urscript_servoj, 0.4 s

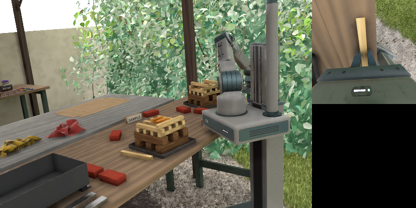R joints 112 57 -34 88 40 47 -13, -338 -417 19, 0 0 -100, -52 85 0, 19. Torso joints 549. Base. Camera 878 1402 585, -28 -93 -24, -95 30 -9
servoj([1.9532, 0.9964, -0.5881, 1.5393, 0.6942, 0.8218, -0.2240])
rq_move(211)
set_torso([0.549])
set_base([0.000, 0.000, 0.0000])

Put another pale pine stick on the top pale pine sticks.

servoj([1.9454, 0.9796, -0.5993, 1.5374, 0.6812, 0.8450, -0.2128])
rq_move(227)
set_base([0.000, 0.000, 0.0005])
